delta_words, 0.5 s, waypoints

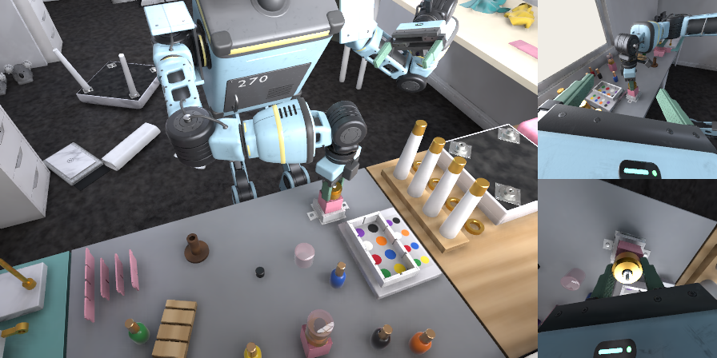R 149 642 531, 0 100 1, 67 -1 74, 45. L 305 412 730, -58 27 -77, -69 34 64, 110. Base. Camera 737, -1 75 66, 100 2 0

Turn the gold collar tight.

R right 0 cw 64 close 13 L right 0 B500500500
